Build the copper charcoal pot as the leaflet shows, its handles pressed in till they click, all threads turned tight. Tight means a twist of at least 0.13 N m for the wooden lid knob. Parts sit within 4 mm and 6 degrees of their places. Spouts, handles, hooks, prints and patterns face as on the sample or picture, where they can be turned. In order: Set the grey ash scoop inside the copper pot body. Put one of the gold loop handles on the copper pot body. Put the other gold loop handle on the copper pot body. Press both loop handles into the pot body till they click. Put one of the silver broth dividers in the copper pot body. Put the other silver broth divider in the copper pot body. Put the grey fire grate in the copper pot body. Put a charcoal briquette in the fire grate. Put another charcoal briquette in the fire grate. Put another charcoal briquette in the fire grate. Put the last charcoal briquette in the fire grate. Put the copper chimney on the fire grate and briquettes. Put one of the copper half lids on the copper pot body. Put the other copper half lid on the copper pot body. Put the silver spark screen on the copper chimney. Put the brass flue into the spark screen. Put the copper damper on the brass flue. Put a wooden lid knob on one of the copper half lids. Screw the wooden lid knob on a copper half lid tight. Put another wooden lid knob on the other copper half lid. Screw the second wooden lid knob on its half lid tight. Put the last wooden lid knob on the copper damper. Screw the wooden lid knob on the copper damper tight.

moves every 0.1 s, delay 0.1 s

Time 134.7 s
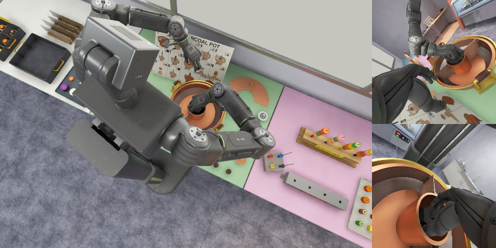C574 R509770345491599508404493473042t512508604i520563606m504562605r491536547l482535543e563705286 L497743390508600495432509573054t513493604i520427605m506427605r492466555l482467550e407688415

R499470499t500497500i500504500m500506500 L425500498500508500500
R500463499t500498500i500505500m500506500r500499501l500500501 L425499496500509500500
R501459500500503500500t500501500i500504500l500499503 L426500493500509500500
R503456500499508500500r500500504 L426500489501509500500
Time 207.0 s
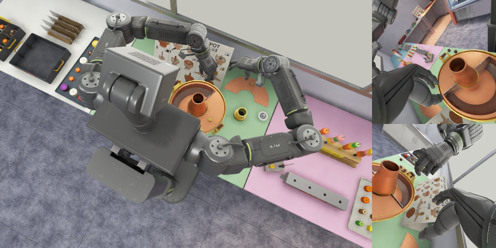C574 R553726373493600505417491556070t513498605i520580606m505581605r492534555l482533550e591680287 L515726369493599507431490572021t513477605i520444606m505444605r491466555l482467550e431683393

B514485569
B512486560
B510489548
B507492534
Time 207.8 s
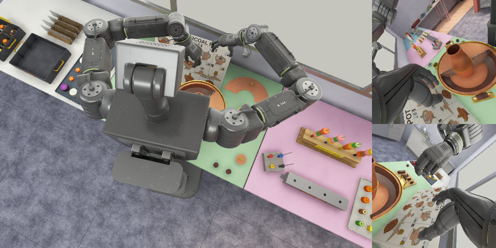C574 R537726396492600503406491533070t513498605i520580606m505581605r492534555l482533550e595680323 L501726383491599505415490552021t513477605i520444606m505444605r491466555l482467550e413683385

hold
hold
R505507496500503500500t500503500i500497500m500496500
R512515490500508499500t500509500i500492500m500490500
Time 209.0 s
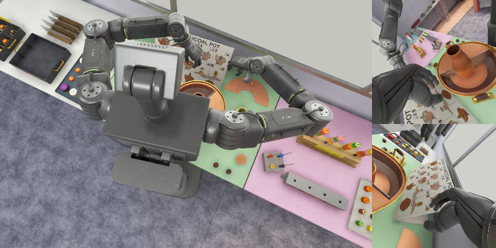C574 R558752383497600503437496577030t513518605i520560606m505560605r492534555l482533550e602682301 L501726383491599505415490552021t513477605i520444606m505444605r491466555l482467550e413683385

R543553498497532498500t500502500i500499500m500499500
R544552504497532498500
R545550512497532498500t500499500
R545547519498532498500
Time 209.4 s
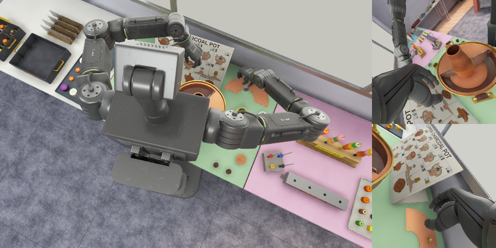C574 R572769382499600500468500595026t513520605i520558606m505559605r492534555l482533550e601688301 L501726383491599505415490552021t513477605i520444606m505444605r491466555l482467550e413683385

R545545526498532499500
R543542529497532499500e477533530
R538540528497530499500e475531533
R531536524498526499500
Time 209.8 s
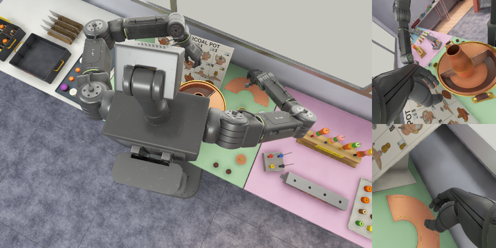C574 R587785390499600496503504600026t513520604i520558606m505559605r492534555l482533550e594699309 L501726383491599505415490552021t513477605i520444606m505444605r491466555l482467550e413683385

R520531516499518499500
R510525508500511499500
R503516503
hold
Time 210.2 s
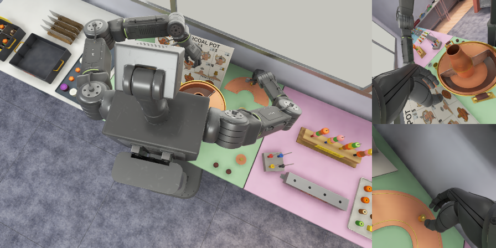C574 R594794395498600495522506597026t513520604i520558606m505559605r492534555l482533550e589704314 L501726383491599505415490552021t513477605i520444606m505444605r491466555l482467550e413683385

hold
hold
hold
hold
hold
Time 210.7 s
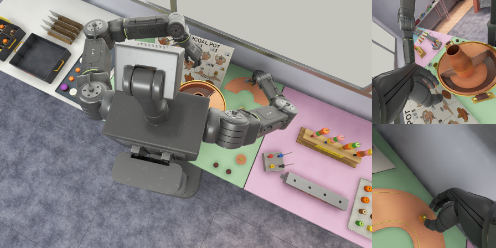C574 R594796396499600495524505597026t513520604i520558606m505559605r492534555l482533550e587706315 L501726383491599505415490552021t513477605i520444606m505444605r491466555l482467550e413683385

R498498499
hold
hold
R498499499
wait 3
R498504499
R498510498
R498515498
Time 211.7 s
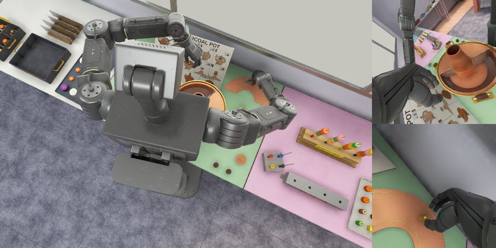C574 R594797396499600495524505597026t513520604i520558606m505559605r492534555l482533550e586707316 L501726383491599505415490552021t513477605i520444606m505444605r491466555l482467550e413683385

R498517498
R499516498
R498514498
R499509498
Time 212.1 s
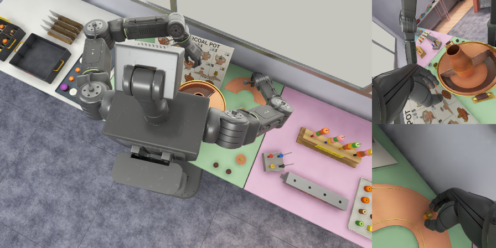C574 R593802395498600495524505597026t513520604i520558606m505559605r492534555l482533550e584709317 L501726383491599505415490552021t513477605i520444606m505444605r491466555l482467550e413683385

hold
hold
hold
Rt500503500i500496500m500497500
Rt500505500i500493500m500495500
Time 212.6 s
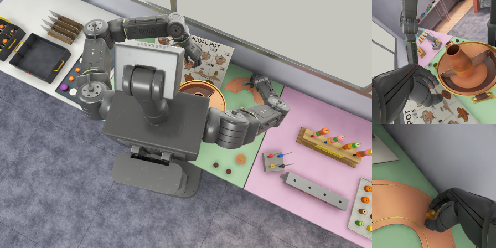C574 R594805395499600495524505597026t513520604i520558606m505559605r492534555l482533550e582710319 L501726383491599505415490552021t513477605i520444606m505444605r491466555l482467550e413683385

Rt500505500m500495500
R498499499t500504500i500493499m500495500
Rt500504500i500493499m500495500
Rt500504500i500495500m500495500
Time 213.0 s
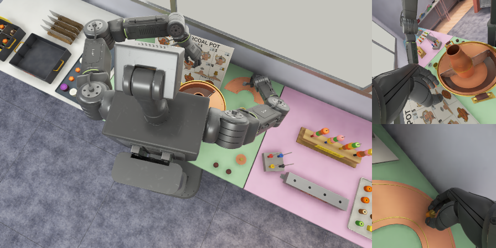C574 R594805395499600495524505597015t513525604i520551606m505553605r492534555l482533550e582710319 L501726383491599505415490552021t513477605i520444606m505444605r491466555l482467550e413683385

Rt500501500i499499500m500499500
Rt501507498i498497498m500497498r500500499
Rt501514495i498494497m500494496r500500498l500500498
Rt502517494i498491496m500492496r500500497
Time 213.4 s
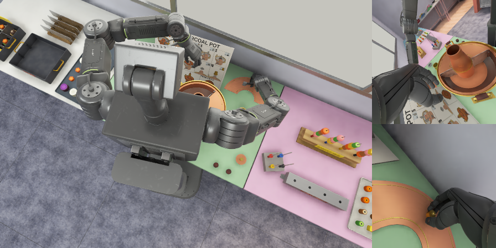C574 R593805395499600495524505597012t513526605i520550605m505551605r492534555l482533550e582711319 L501726383491599505415490552021t513477605i520444606m505444605r491466555l482467550e413683385

Rt502515495
R499496499r500500498l501500498
R499493499m499493497r500500498
R499487499r500500498l501500498
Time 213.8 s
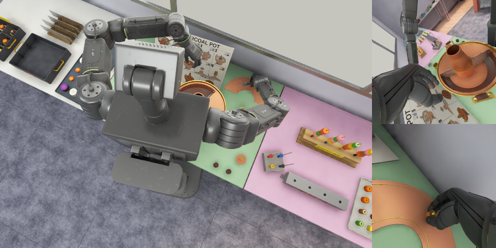C574 R593805395499600495524505597011t513527604i520549605m506551605r492534552l483533547e582710318 L501726383491599505415490552021t513477605i520444606m505444605r491466555l482467550e413683385

R499482499
R498480499i499492498r499500498l500500498
R498480499
R498484499
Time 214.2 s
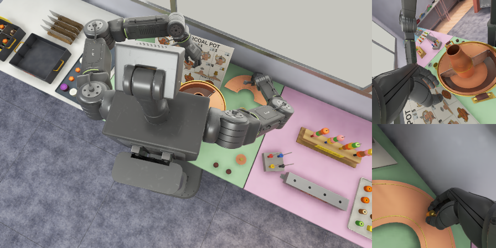C574 R593799395499600495524505597011t513527604i521549605m505551605r492533549l483533545e586708316 L501726383491599505415490552021t513477605i520444606m505444605r491466555l482467550e413683385

Rt501515494i498493497r500501498l500501499
hold
hold
R498498499499500500500
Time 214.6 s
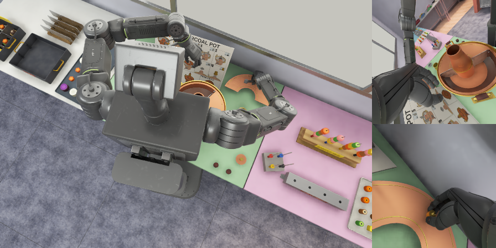C574 R594797395499600495524505597011t513527604i520548605m505551605r492534548l482534544e587707315 L501726383491599505415490552021t513477605i520444606m505444605r491466555l482467550e413683385

Rt501515495r500501499l500501499
hold
hold
R497487496500496500500
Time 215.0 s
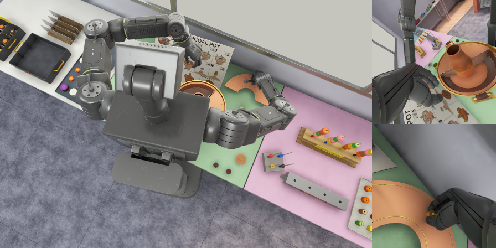C574 R593797395499600495524506597011t513526604i520548605m505551605r492535547l482535543e587707315 L501726383491599505415490552021t513477605i520444606m505444605r491466555l482467550e413683385

R496475492500491500500
R494461487500484500500
R492452484500478500500
R491446482500474500500
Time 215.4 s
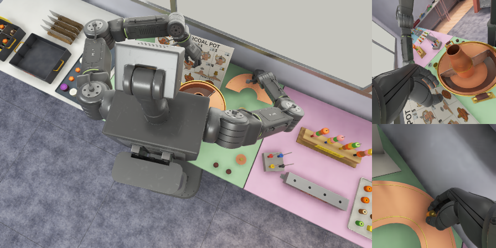C574 R592788392500600495510505599011t513526604i520548605m505551605r492535547l482535543e593700310 L501726383491599505415490552021t513477605i520444606m505444605r491466555l482467550e413683385

R491443482500473501500
R490443482499472501500
R490443483499472501500
R488443483499472501500
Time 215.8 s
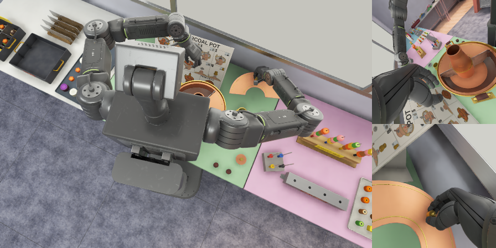C574 R591772387501600495483505598011t513526604i520548605m505551605r492535547l482535543e599690304 L501726383491599505415490552021t513477605i520444606m505444605r491466555l482467550e413683385

R487443483500472501500
R483443484500472501500
R479446485500471500500e506477489
R470453489500471500500
